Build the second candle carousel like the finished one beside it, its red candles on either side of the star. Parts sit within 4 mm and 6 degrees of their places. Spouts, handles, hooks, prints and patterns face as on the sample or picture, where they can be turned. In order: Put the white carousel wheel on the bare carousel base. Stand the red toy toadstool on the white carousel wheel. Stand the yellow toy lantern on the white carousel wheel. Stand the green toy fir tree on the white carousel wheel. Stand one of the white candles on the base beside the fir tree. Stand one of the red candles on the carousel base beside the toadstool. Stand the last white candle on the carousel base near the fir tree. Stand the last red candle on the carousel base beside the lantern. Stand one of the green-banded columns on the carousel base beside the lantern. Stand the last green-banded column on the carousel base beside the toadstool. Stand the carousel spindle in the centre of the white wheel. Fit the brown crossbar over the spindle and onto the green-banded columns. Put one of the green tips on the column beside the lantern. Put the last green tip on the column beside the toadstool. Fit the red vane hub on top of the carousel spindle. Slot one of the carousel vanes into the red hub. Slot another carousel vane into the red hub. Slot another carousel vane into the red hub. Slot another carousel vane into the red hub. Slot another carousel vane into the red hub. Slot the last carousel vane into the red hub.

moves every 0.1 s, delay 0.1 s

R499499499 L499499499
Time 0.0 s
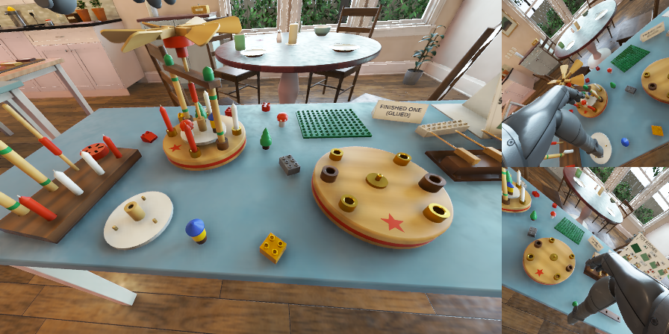C544 R576519270500600500510500600096t515488623i521606624m504606625r487607622l472604602e616498184 L477499292500600500490500400096t515512623i521394624m504394625r487393622l472396602e410496257 E507516

R499497499 L499497498
R499493498e499494499 L499493497e502498502
R499489497501500500500e499487496 L499489497501500500500e502495503
R499484496e498481494 L499485497e502491503
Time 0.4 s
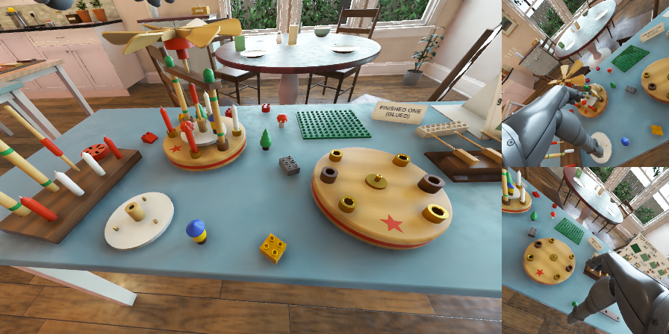C544 R576518270500600500510500600096t515488623i521606624m504606625r487607622l472604602e616499184 L477499292500600500490500400096t515512623i521394624m504394625r487393622l472396602e411497257 E507516

R499482497e498476494 L499482496e501487501
R499479498e497471494 L499479497e501483499
R499476499e496467494 L499476498501500500500e501480497
R499473499501500500500e495466494 L499473499e503478496
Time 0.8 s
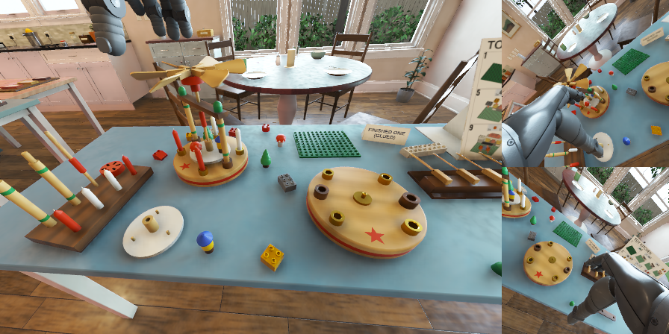C540 R577523277500600501510499599096t515488623i521606624m504606625r487607622l472604602e615502189 L478504299500600501490501401096t515512623i521394624m504394625r487393622l472396602e412504266 E507516

R499472499e495467494 L499472499e504478496
R499476499e496469495 L499476499e502480496
R499477499e496469496 L499477500e501480495
R499477499e497470496 L499478500e501479495
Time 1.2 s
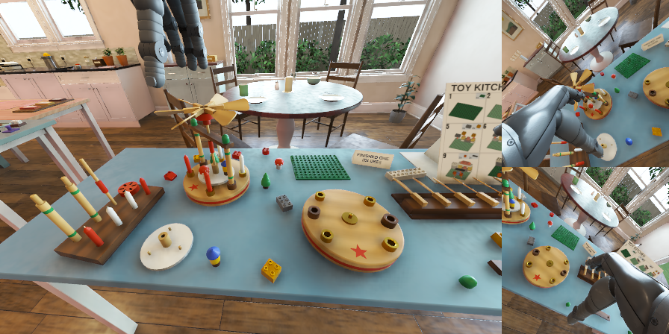C535 R578528286500600501510499599096t515488623i521606624m504606625r487607622l472604602e614504196 L479509309499600501489501401096t515512623i521394624m504394625r487393622l472396602e415510274 E507516

R499477499e497470496 L499478499e501479494
R500478499e497470496 L499478499e501479494
R500477499e496470496 L499477499e501479494
R499479499e497472497 L499479499e501480495
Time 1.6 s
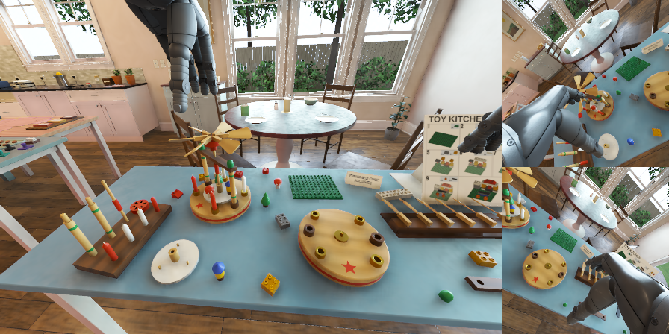C531 R579533295500600502511499599096t515488623i521606624m504606625r487607622l472604602e614505202 L480514318500600501489501401096t515512623i521394624m504394625r487393622l472396602e416515281 E507516

R499478500e496472498 L500478500e502480495
R499478500e496473498 L499478500e502480495
R499478499e497473498 L499479499e501480495
R499478499e497473498 L499479499e501480495
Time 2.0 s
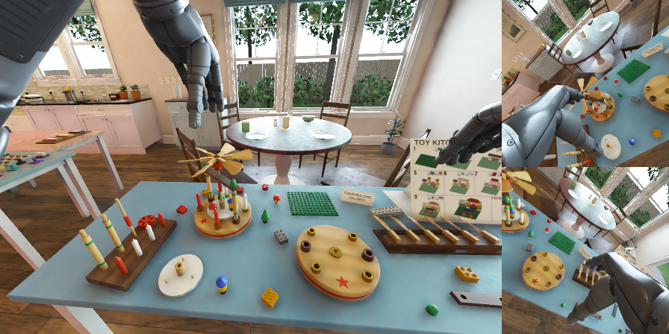C527 R580537303500600501511499599096t515488623i521606624m504606625r487607622l472604602e613506209 L481517326499600501489501401096t515512623i521394624m504394625r487393622l472396602e418519286 E507516

R499477500e497472498 L499478500e502479495
R499477500e497473499 L499477500e502479495
R499478500e497473499 L499478500e502479495
R499478499e497474498 L499478500e502480496
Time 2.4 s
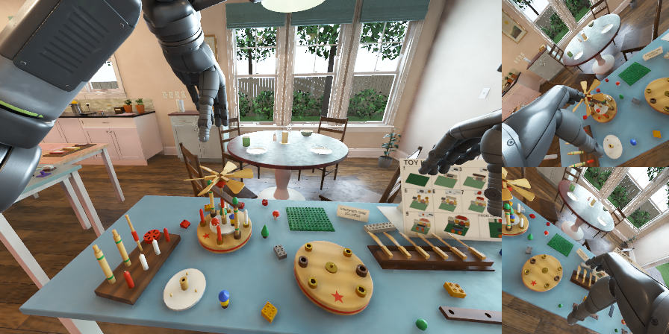C524 R581540311500600502511498599096t515488623i521606624m504606625r487607622l472604602e612507216 L482521334500600501489501401096t515512623i521394624m504394625r487393622l472396602e420523292 E507516

R499478499e497474498 L499478500e502480496
R499477500e497475499 L499478499e503480496
R499478500e498476500 L499479500e502481497
R499479500e498476500 L499479500e503481497
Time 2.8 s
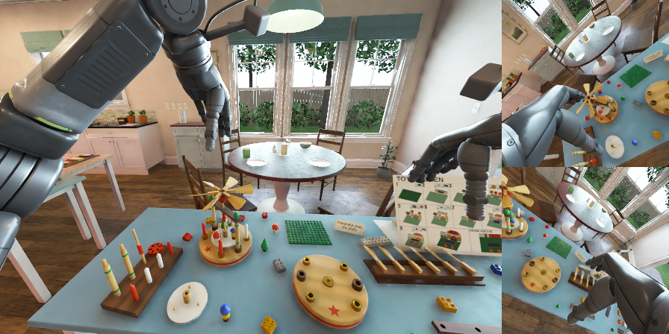C522 R581543317500600502511499599096t515488623i521606624m504606625r487607622l472604602e612508221 L483523340499600501489501401096t515512623i521394624m504394625r487393622l472396602e422526296 E507516

R499478500e498476500 L499478500e503480497
R500478499499500500500e498476500 L499478500499500500500e503480497
R499477499e498476500 L499477500e504479497
R499478500e498477500 L499478500e503481498
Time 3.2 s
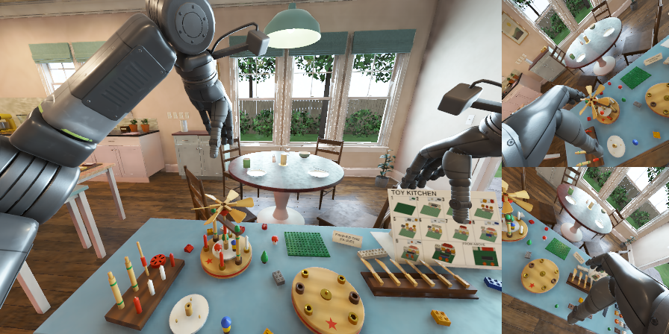C520 R582545322500600501511499599096t515488623i521606624m504606625r487607622l472604602e612508226 L483525346499600500489500401096t515512623i521394624m504394625r487393622l472396602e423528300 E507516

R499478500e498478500 L499479500e503482499
R499479500e499478500 L499480500e502483499
R499479500e499478500 L499479500e502482499
R499479500e499479501 L499479500e503482500
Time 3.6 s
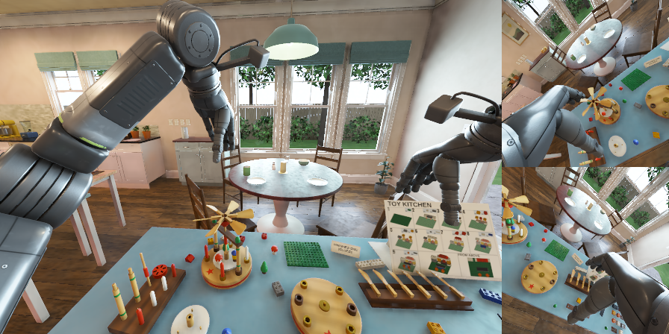C518 R583546326500600500511500599096t515488623i521606624m504606625r487607622l472604602e611509229 L484527350500600500489500401096t515512623i521394624m504394625r487393622l472396602e425530303 E507516

R499478500e500479501 L499479500e503483500
R499479500e500479501 L499480500e503483501
R499481500e500479501 L499481500e502485502
R499485499e501480501 L499485499e501487503
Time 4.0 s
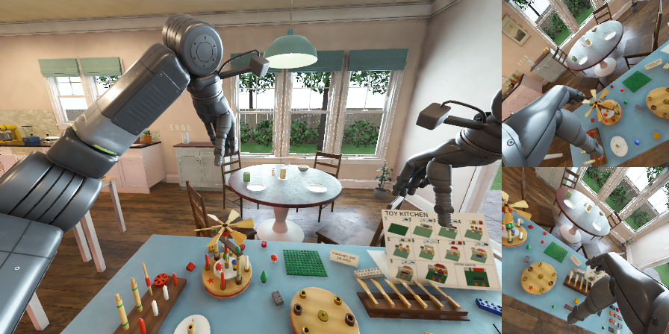C517 R583547329499600501511499599096t515488623i521606624m504606625r487607622l472604602e611509232 L484528352499600500489500401096t515512623i521394624m504394625r487393622l472396602e427532305 E507516

R499488499e501485501 L499488499e502491503
R499492499e501492501 L499493499e503497503
Re501498502 L499496499e504501502
hold
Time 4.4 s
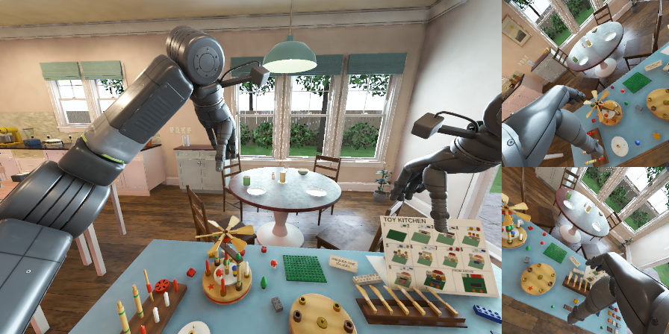C517 R583549330500600500511500599096t515488623i521606624m504606625r487607622l472604602e612509233 L484530353499600500489500401096t515512623i521394624m504394625r487393622l472396602e427535307 E507516

hold
hold
hold
R502505492500497499500
R507514485500493499500
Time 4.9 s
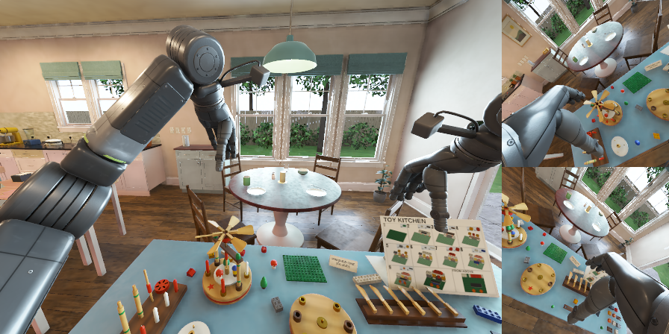C517 R583549330500600500511500599096t515488623i521606624m504606625r487607622l472604602e612509233 L484530353499600500489500401096t515512623i521394624m504394625r487393622l472396602e428535308 E507516

R512524477500489500500
R516530471500486501500
R518535467500485500500
R518536466499484500500
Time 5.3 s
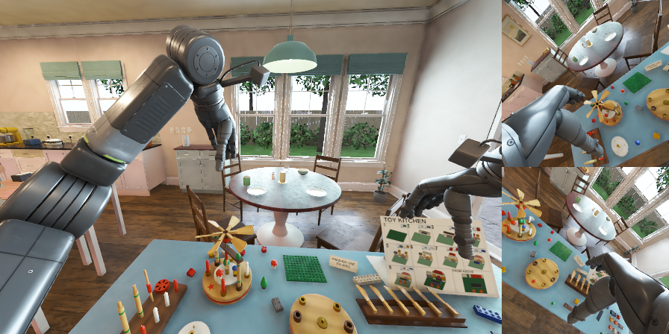C517 R588559321500600500497500600096t515488623i521606624m504606625r487607622l472604602e622520226 L484530353500600500489500401096t515512623i521394624m504394625r487393622l472396602e428535308 E507516

R517536466499484500500
R516535468500484499500
R514533470500485499500
R513531472499486499500e510599505
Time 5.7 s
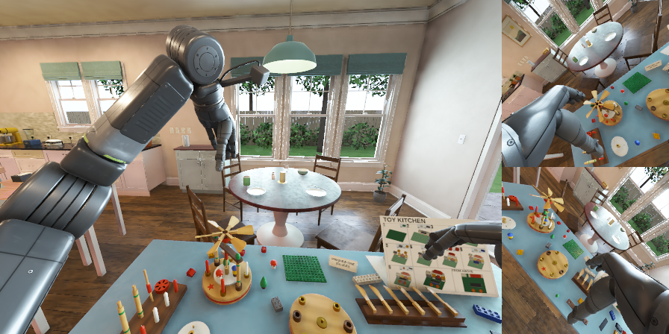C517 R596574308500600501474499597096t515488623i521606624m504606625r487607622l472604602e635548217 L484530353499600500489500401096t515512623i521394624m504394625r487393622l472396602e428535308 E507516

R512528475499487500500e499590511
R513526477499489500500e492572504
R510519482499492499500e491546501 L498499500
R506511487499495499500
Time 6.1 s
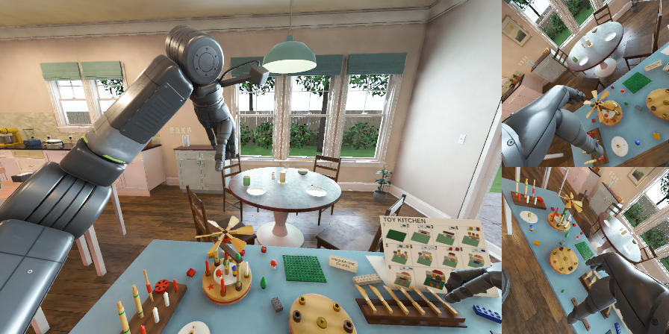C517 R601587298499600501456499590096t515488623i521606624m504606625r487607622l472604602e636585219 L484530353499600500489500401096t515512623i521394624m504394625r487393622l472396602e427535308 E507516

R502504493
R500501497
hold
hold
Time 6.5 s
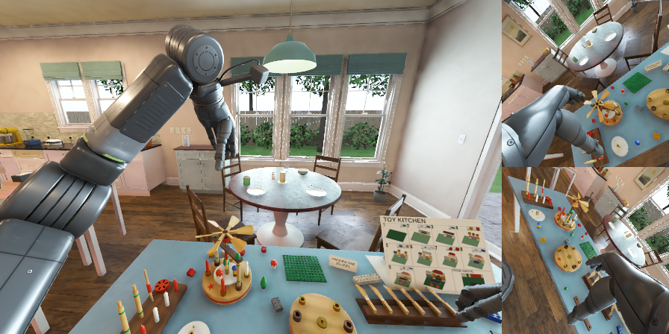C517 R603590294500600500452500588096t515488623i521606624m504606625r487607622l472604602e634592219 L484530353499600500489500401096t515512623i521394624m504394625r487393622l472396602e428535308 E507516

hold
hold
R498498499
R498497499
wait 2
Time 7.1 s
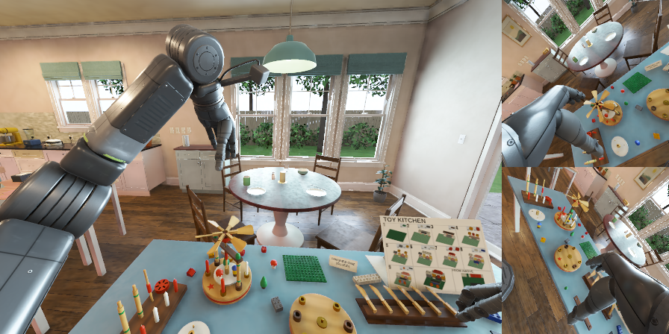C517 R603590294500600500452500588096t515488623i521606624m504606625r487607622l472604602e634592219 L484530353499600500489500401096t515512623i521394624m504394625r487393622l472396602e428535308 E507516

hold
B501499501
B503494506
B508486514
B514477522
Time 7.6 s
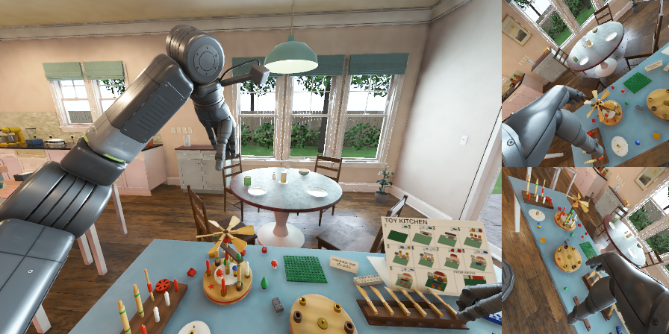C517 R603589294500600500452500588096t515488623i521606624m504606625r487607622l472604602e635592219 L484529354500600500489500401096t515512623i521394624m504394625r487393622l472396602e429535309 E507516

L504500502499500500500 B520468531
B525461538
B529455545
B532450550
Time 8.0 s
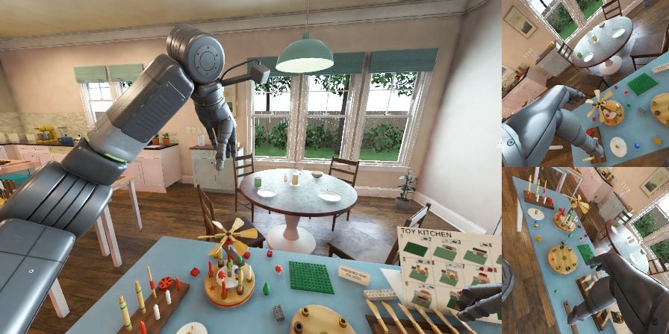C517 R603590295500600500452500588096t515488623i521606624m504606625r487607622l472604602e632592217 L484529354500600500489500401096t515512623i521394624m504394625r487393622l472396602e427535309 E507516

B535446554
B537444556
B538443557
B539443559
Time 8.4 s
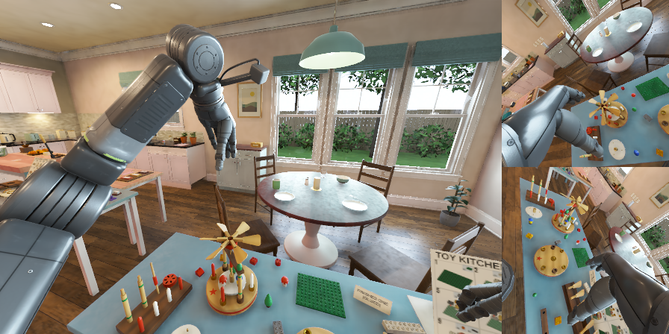C517 R603590294500600500452500588096t515488623i521606624m504606625r487607622l472604602e630592215 L484529353500600500489500401096t515512623i521394624m504394625r487393622l472396602e426535309 E507516

B537445557
B535447553
B532450549
B528456544
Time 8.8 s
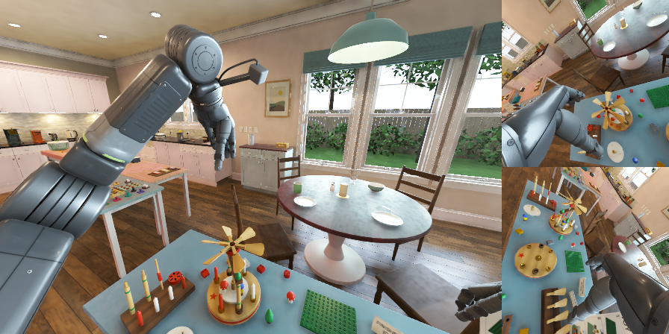C517 R602590294500600500452500588096t515488623i521606624m504606625r487607622l472604602e630591215 L484530354500600499489499401096t515512623i521394624m504394625r487393622l472396602e425535308 E507516

B524462538
B519469531
B514478522
B508487513
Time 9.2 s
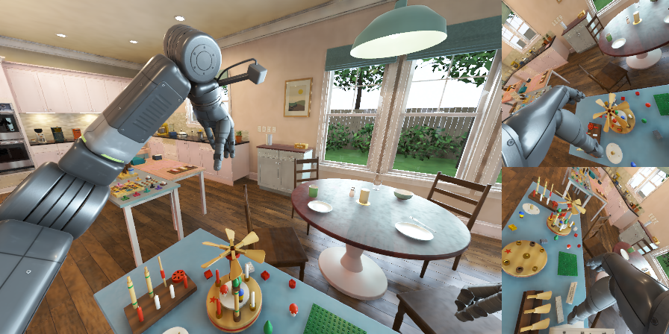C517 R602590294500600500452500588096t515488623i521606624m504606625r487607622l472604602e631591217 L483530353500600499489499401096t515512623i521394624m504394625r487393622l472396602e425535307 E507516

B504494506
hold
hold
hold
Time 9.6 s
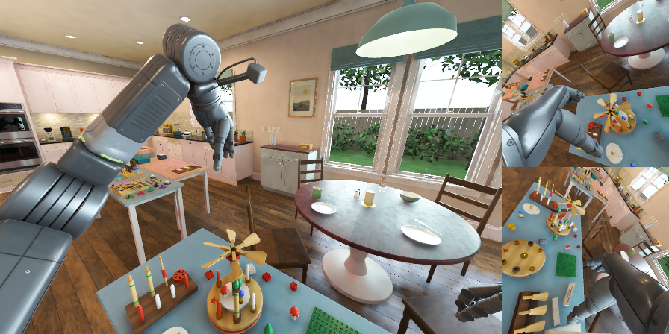C517 R602589294500600500452500588096t515488623i521606624m504606625r487607622l472604602e634591219 L483530353500600500489500401096t515512623i521394624m504394625r487393622l472396602e427535308 E507516

hold
hold
hold
hold
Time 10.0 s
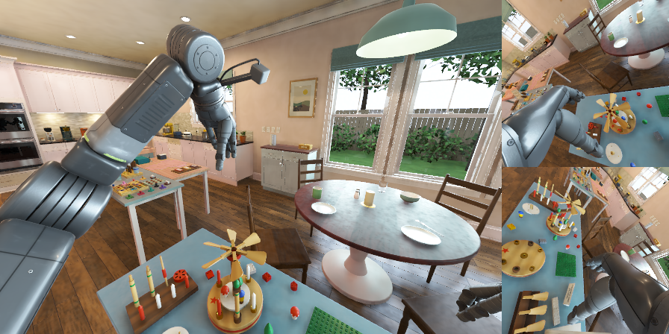C517 R603590294500600500452500588096t515488623i521606624m504606625r487607622l472604602e634592219 L484530353500600499489499401096t515512623i521394624m504394625r487393622l472396602e428535308 E507516

hold
hold
hold
hold
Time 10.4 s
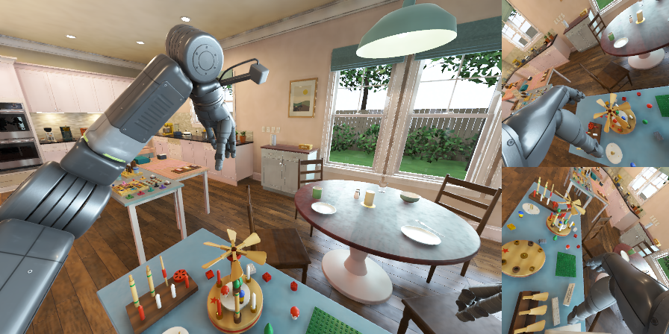C517 R603590294500600500452500588096t515488623i521606624m504606625r487607622l472604602e634592219 L484530353500600500489500401096t515512623i521394624m504394625r487393622l472396602e428535308 E507516

Li501500500r500511501l500502501
Li502500500m501500500r500542494l502524507
Li502500500m502500500r502563467l506554496
Lr503549448l507560468
Ll505537455
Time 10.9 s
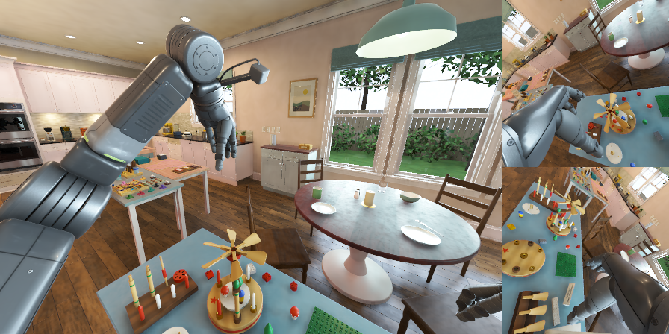C517 R603590294500600500452500588096t515488623i521606624m504606625r487607622l472604602e634592219 L484530353500600500489499401096t515512623i523395624m505394625r488439612l474425609e428535308 E507516

Ll501510466
Ll500500486
Li500502501r500500495l500499494
L494504499t500494501i500509501m500506500
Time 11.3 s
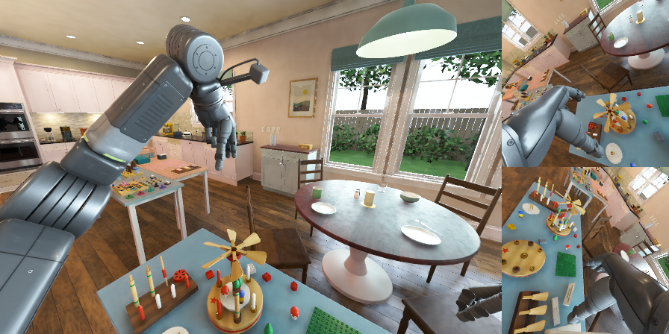C517 R603590294500600500452500588096t515488623i521606624m504606625r487607622l472604602e634592219 L484530353500600500489500401096t515512623i523394624m506394625r490460570l478462563e428535308 E507516

L486513498t500489501i500514501m500512500e480505497
L476524498t500488501i501512500m500512500e464508493
L468534498t500487500i501510500m500512500e454513489
L465542498t500488500i500511500m500512500e454522489
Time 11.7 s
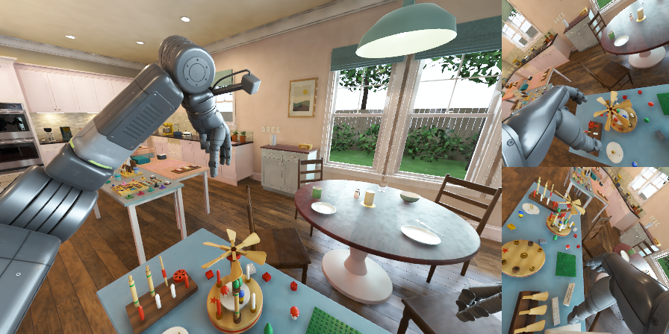C517 R603590294500600500452500588096t515488623i521606624m504606625r487607622l472604602e634592219 L479535353500600500489500401081t515502624i523408626m506405625r490460566l479461560e419537307 E507516

L465546498t500487500i500511500m500512500e457530489
L468546497500501500500t500488500i500511500m500512500e461532488
L470546498t500490500i500505500m500510500
L471547498t500497500i500505500m500505500
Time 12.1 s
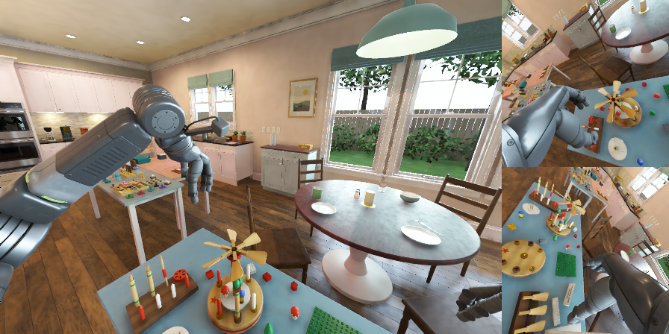C517 R603590294500600500452500588096t515488623i521606624m504606625r487607622l472604602e635592219 L466554352500600500488500401051t515486624i524422626m506420625r490460566l479461560e402548302 E507516

L471549498t500498500m500503500
L473549498t500498499i500503499m500502499
L474549499t501485497i499508498m500508498r500499498l500499498
L476551499500501500500t500498500i500501500m500501500r500499500l501500500
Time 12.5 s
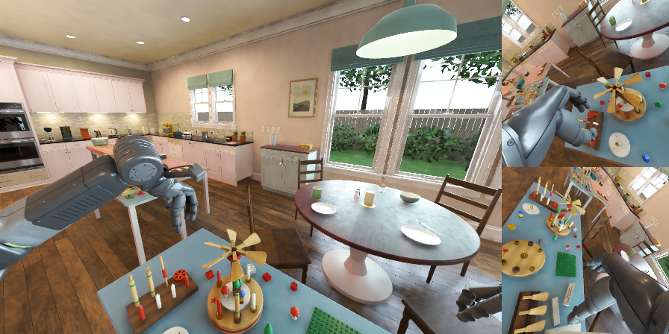C517 R603590294500600500452500588096t515488623i521606624m504606625r487607622l472604602e634592219 L454575351500600500488500401040t515481624i524427625m506426625r490460566l479461560e388561294 E507516

L477552498t500490499i500504500m500505500r500500498l500500499
L479553498t499506501i500496501m501496501r500500501l500500501e479517474
L481552499e484513477
L482554499t500507501
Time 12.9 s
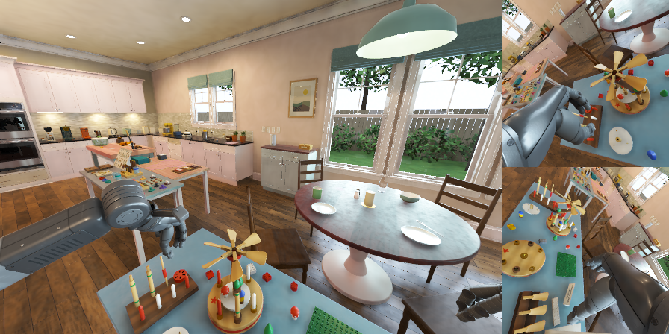C517 R603589294500600500452500588096t515488623i521606624m504606625r487607622l472604602e635592219 L445596351500600500487500401028t515473623i524431625m506430625r490460565l479461559e379570283 E507516

L484552499m500499500
L485555499
L486555500
L487555500500501500500
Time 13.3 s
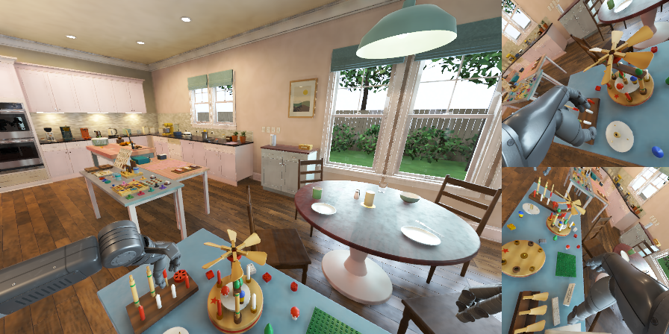C517 R603590294500600500452500588096t515488623i521606624m504606625r487607622l472604602e634592219 L438619350500600500487500401038t515480624i523427625m507426625r490460566l479461560e374576275 E507516

L489555500
L491556499
L493556500e502513500
L494555500
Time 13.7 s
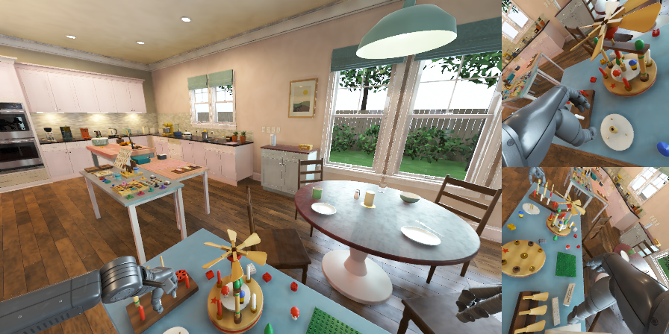C517 R603590294500600500452500588096t515488623i521606624m504606625r487607622l472604602e634592219 L433643350500600499486499401039t515480624i523427625m507426625r490460566l479461560e373582272 E507516

L495556500
L496552500
L498548500
L499537500
